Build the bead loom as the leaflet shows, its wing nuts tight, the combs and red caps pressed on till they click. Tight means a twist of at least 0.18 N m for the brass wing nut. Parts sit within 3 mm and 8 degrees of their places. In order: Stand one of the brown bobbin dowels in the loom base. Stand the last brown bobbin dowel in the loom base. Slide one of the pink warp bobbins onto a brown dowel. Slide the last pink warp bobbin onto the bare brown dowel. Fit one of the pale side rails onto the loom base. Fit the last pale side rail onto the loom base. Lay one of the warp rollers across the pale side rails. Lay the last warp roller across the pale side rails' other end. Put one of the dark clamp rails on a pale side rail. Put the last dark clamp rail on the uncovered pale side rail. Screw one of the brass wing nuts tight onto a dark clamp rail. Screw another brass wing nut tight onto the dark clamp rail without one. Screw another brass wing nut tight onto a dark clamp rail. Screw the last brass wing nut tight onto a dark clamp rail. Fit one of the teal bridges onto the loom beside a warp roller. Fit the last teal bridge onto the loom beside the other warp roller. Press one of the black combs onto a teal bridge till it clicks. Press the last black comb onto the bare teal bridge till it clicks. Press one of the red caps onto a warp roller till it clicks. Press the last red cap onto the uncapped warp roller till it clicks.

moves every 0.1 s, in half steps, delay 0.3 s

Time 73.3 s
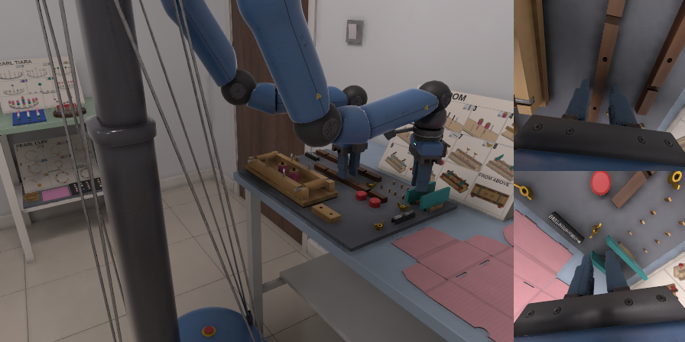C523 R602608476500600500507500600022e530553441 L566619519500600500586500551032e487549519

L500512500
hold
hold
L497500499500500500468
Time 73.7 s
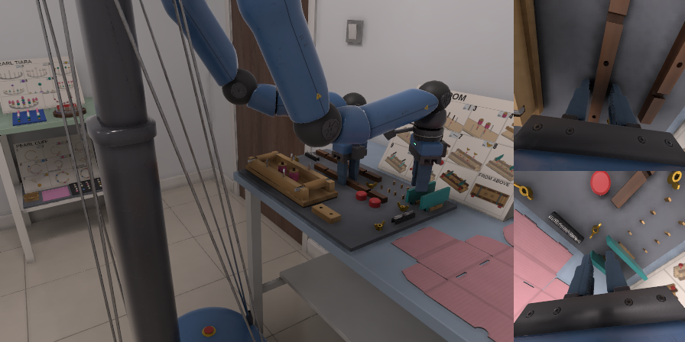C523 R602608477500600500507500600022e530553441 L566623520500600500586500551032e488549519

hold
hold
hold
hold
hold
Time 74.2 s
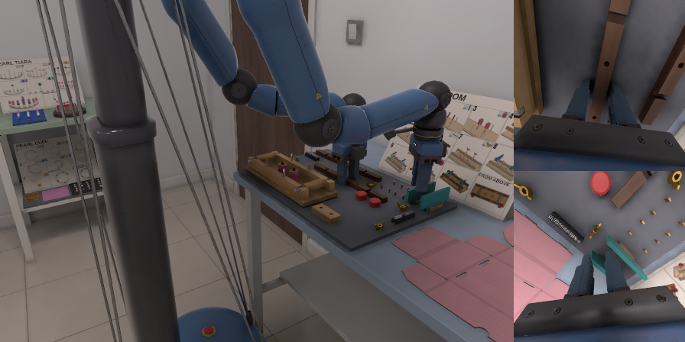C523 R602608477500600500507500600022e530553441 L566623519500600500586500551032e487549519

hold
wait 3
L498478501
L494454501
L477434498
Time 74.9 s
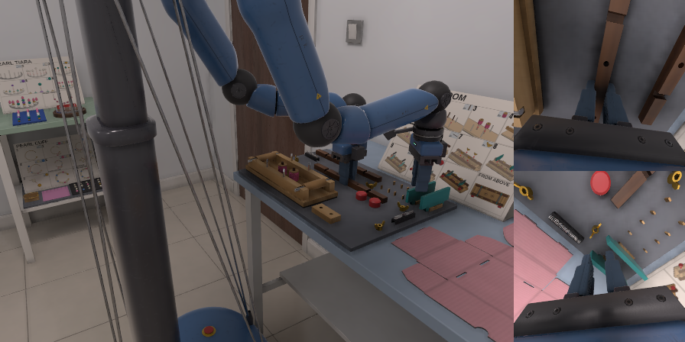C523 R602608477500600500507500600022e530553441 L566623519500600500586500551017e487549519

L454424498
L429434496
L410454497
L398472496
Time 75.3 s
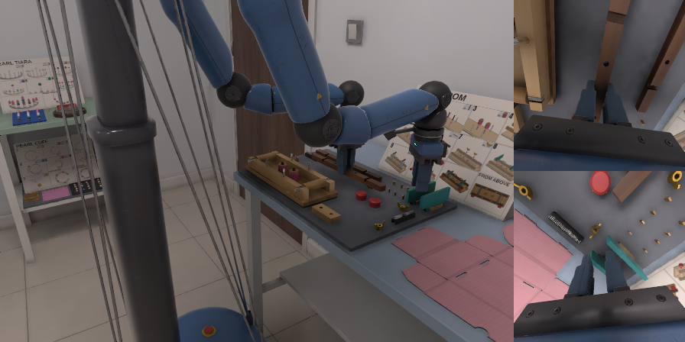C523 R602608477500600500507500600022e530553441 L561610519501600500586499551017e480552519

L394484496
L394492496
L395494495
L398496496
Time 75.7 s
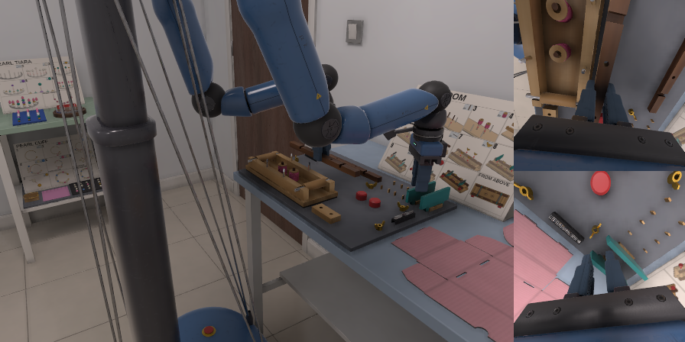C523 R602608477500600500507500600022e530553441 L539602518501600500586499551017e460558519

L405500497
L430508498
L459512498
L484508499
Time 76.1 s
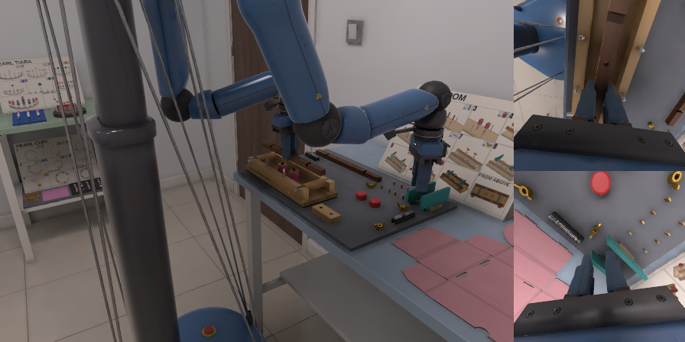C523 R602608477500600500507500600022e530553441 L520601518501600500586499551017e444560519

L497504499
hold
hold
L497506499
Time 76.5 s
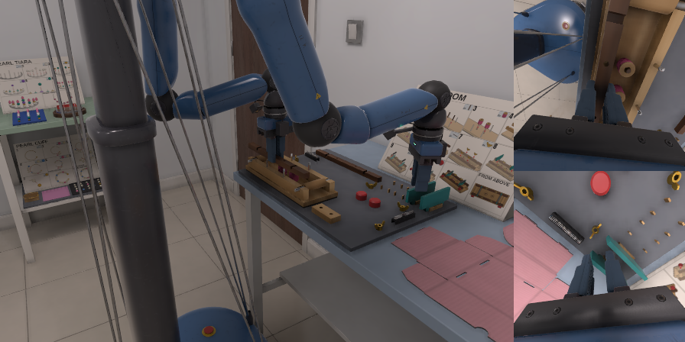C523 R602608477500600500507500600022e530553441 L512603517500600500586500551017e433559519

L496512500
L497514499
L500512500
L500512500
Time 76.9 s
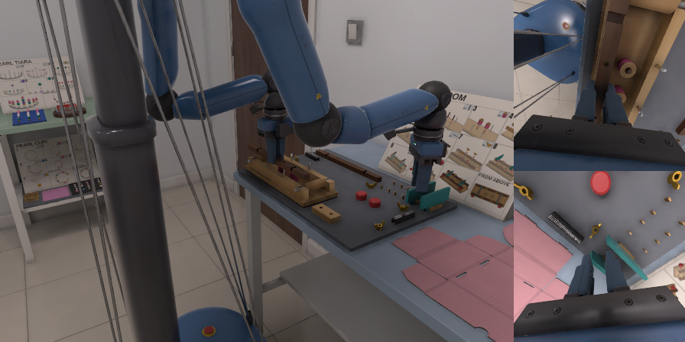C523 R602608477500600500507500600022e530553441 L512604517500600500586500551017e433559519

L500512500
hold
hold
hold
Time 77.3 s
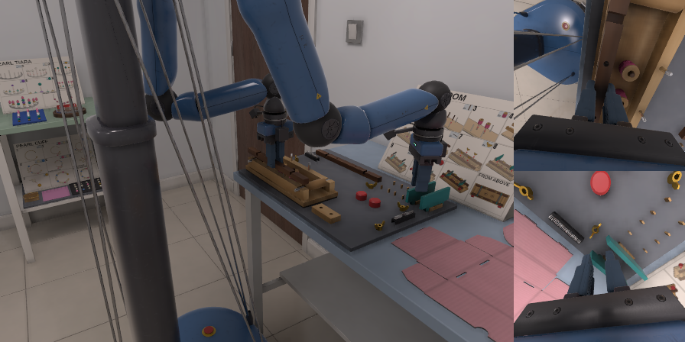C523 R602608477500600500507500600022e530553441 L512608517500600500586500551017e432559519

L500510500
L500518500
L500516500
L500512500
hold
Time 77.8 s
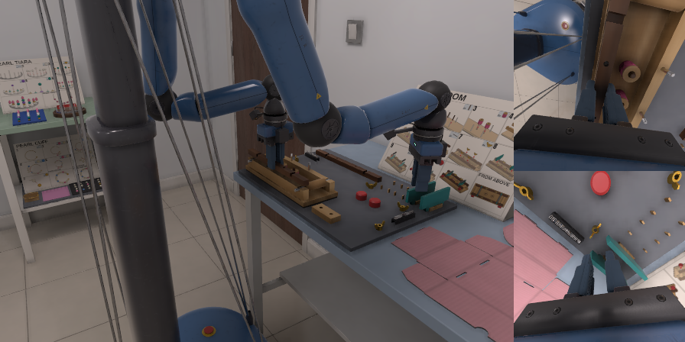C523 R602608477500600500507500600022e530553441 L512609517500600500586500551017e432559519

hold
L500502500500500500515
hold
L500500500
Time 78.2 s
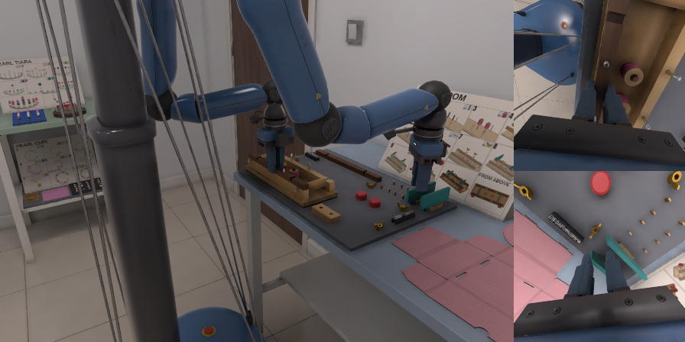C523 R602608477500600500507500600022e530553441 L512611517500600500586500551017e432559519

L500498500
L500480500
L500462500
L506460504
L519470511
L542486526
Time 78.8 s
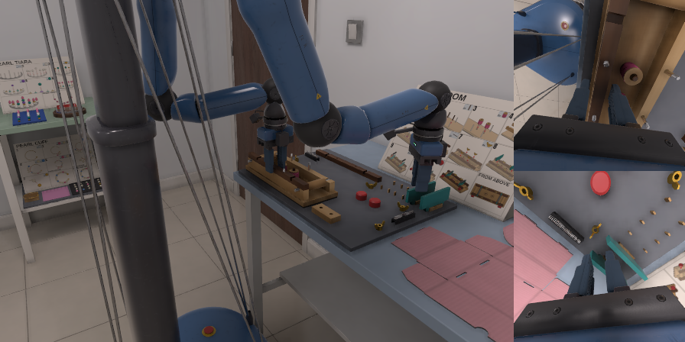C523 R602608477500600500507500600022e530553441 L512608517500600500586500551032e432559519

L566498539
L578508547
L584514550
L585518552
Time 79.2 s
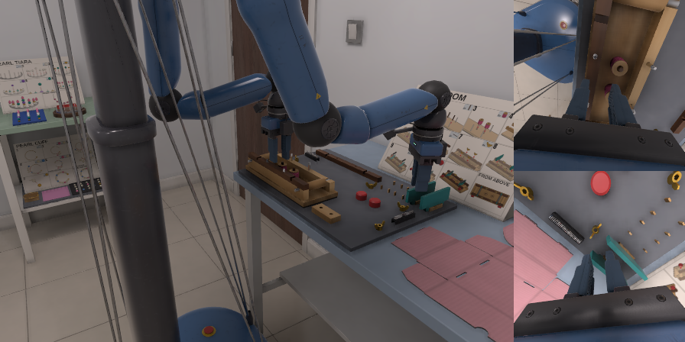C523 R602607476500600500507500600022e530553441 L518603521500600500586500551032e442560519

L584520550
L584520550
L585518552
L585518552
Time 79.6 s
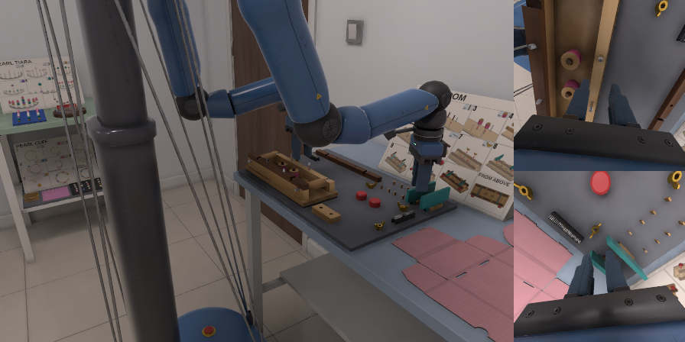C523 R602608477500600500507500600022e530553441 L535606531500600500586500551032e456559521

L584520550
L583522549
L575524546
L556522533
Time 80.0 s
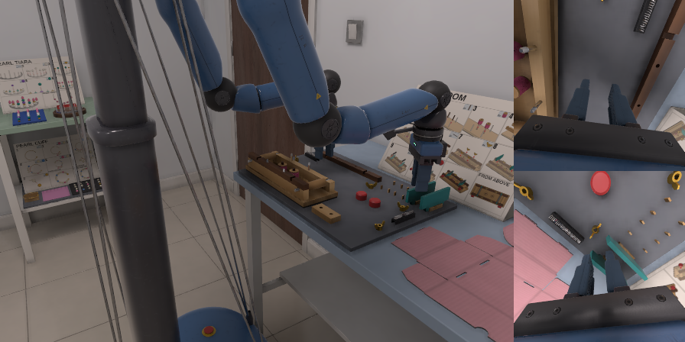C523 R602608477500600500507500600022e530553441 L553610543499600500586501551032e476554526

L535520521
L515512508
hold
hold
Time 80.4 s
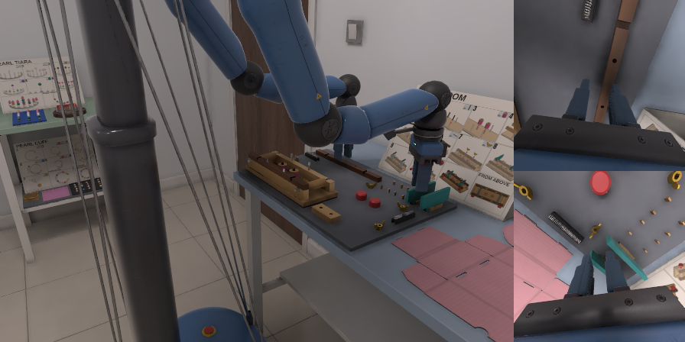C523 R602608477500600500507500600022e530553441 L570616553499600500586501551032e495543533

hold
L502500499
L502506499
L502516499
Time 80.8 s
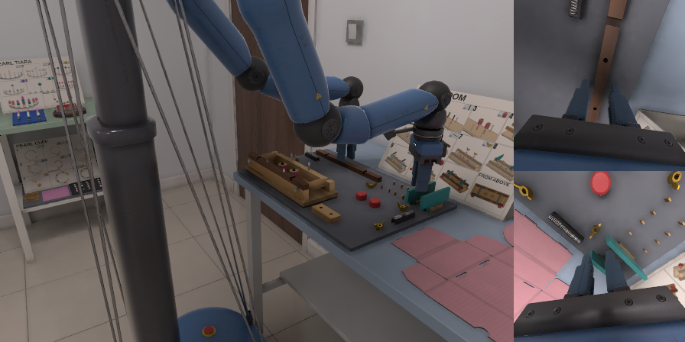C523 R602608477500600500507500600022e530553441 L571617554500600500586500551032e496542533

L501524497
L501524497
L500516500
L500506500
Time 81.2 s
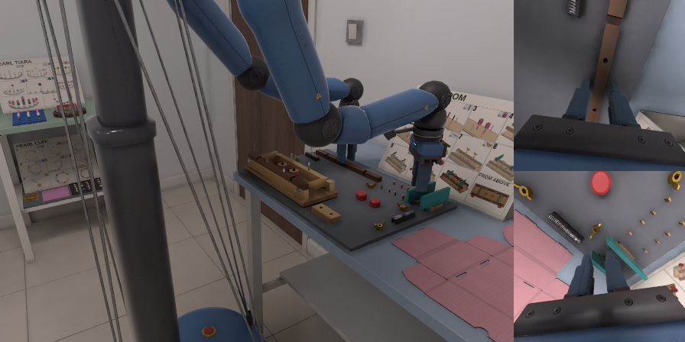C523 R602608477500600500507500600022e530553441 L572620553500600500586500551032e497541533

hold
L500500500
L500500500500500500468
hold
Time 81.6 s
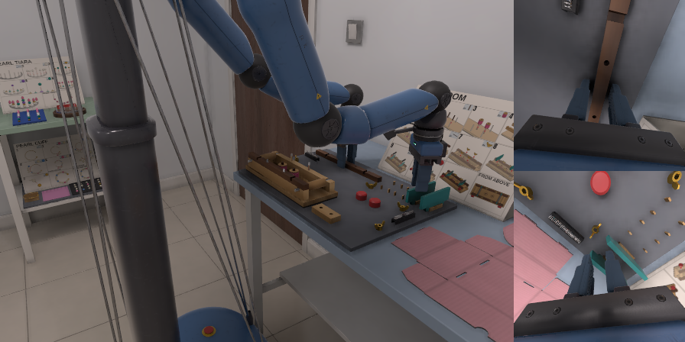C523 R602608477500600500507500600022e530553441 L572623553500600500586500551032e498541533

hold
hold
hold
hold
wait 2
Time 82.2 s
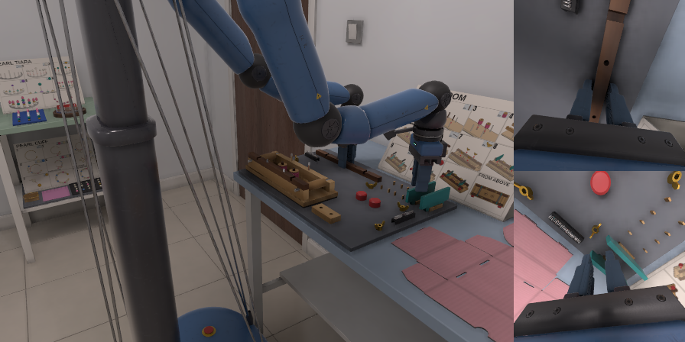C523 R602608477500600500507500600022e530553441 L572623553500600500586500551018e498540533

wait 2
L494480496
L481462489
L457454474
L433452459
L420456450
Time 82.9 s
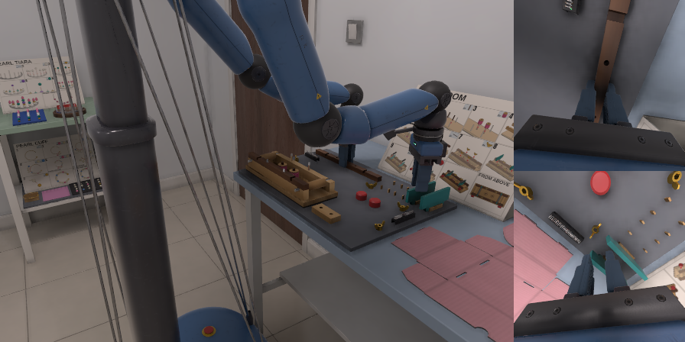C523 R602608477500600500507500600022e530553441 L571621553500600500586500551017e497542533

L415460448
L413466449
L415468448
L417472449
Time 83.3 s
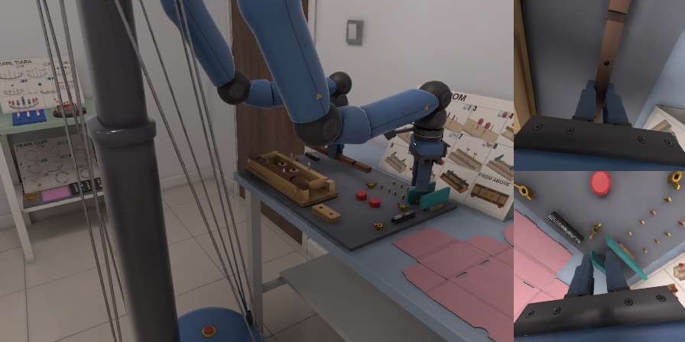C523 R602608477500600500507500600022e530553441 L556610544501600501586499551017e475554525

L425478454
L441490466
L465502477
L484504490
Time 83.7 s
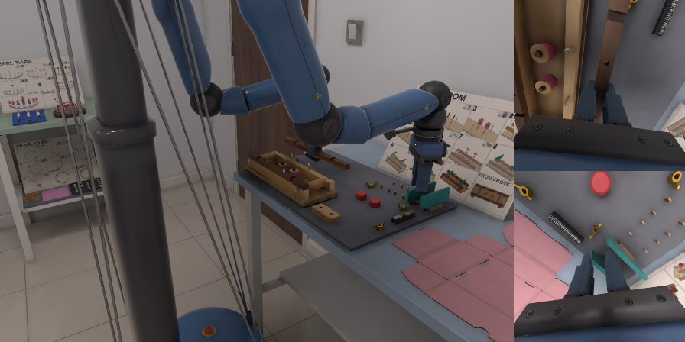C523 R602608477500600500507500600022e530553441 L540604534501600501586499551017e462558522

L496502497
hold
hold
L497504499
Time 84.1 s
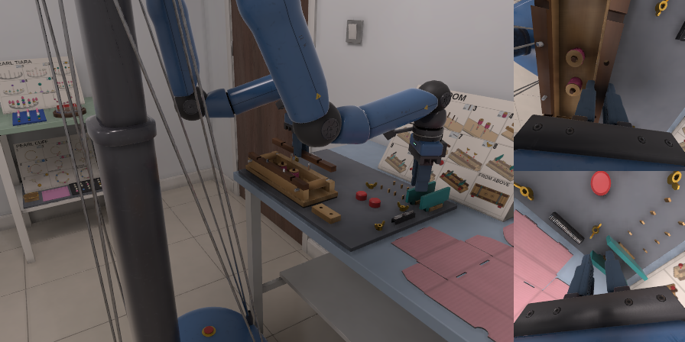C523 R602608477500600500507500600022e530553441 L532603529500600500586500551017e453559520

L496510500
L496514500
L498514501
L500512500
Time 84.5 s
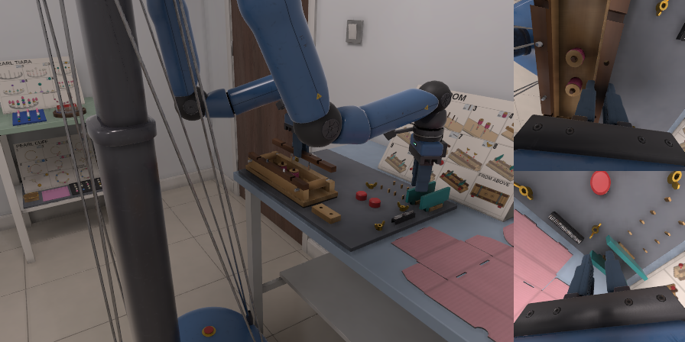C523 R602608477500600500507500600022e530553441 L531604528500600500586500551017e453560520

L500510500
L500506500
hold
hold
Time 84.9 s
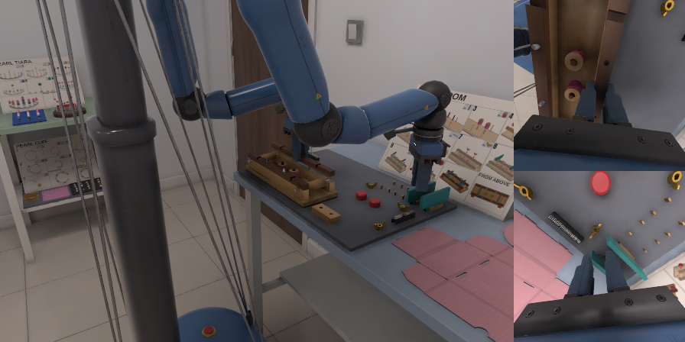C523 R602608477500600500507500600022e530553441 L531607529500600500586500551017e452560520

L500508500
L500518500
L500518500
L500512500
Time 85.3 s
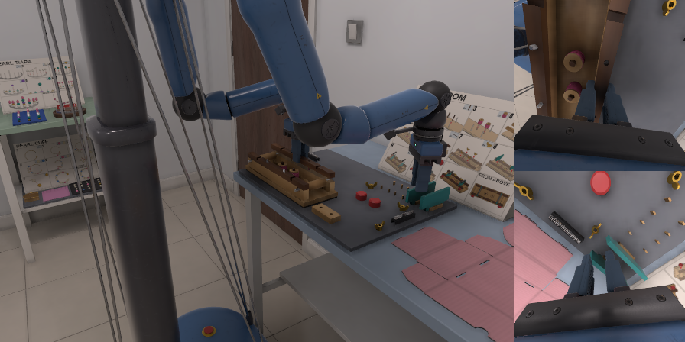C523 R602608477500600500507500600022e530553441 L531608529500600500586500551017e452560520

hold
hold
L498502501500500500515
L500500500
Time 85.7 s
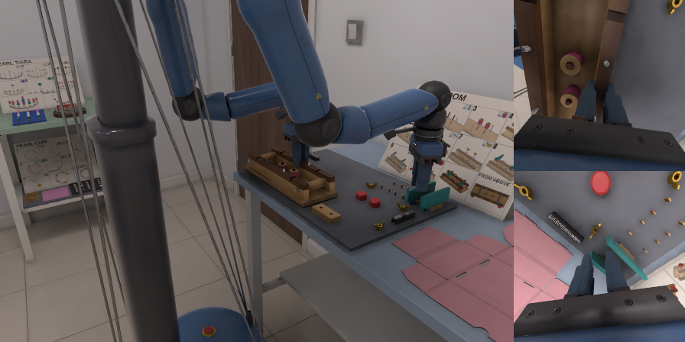C523 R602608477500600500507500600022e530553441 L531611529500600500586500551017e452560520

hold
L499496498
L497478499
L499458503
L501452515500504500500
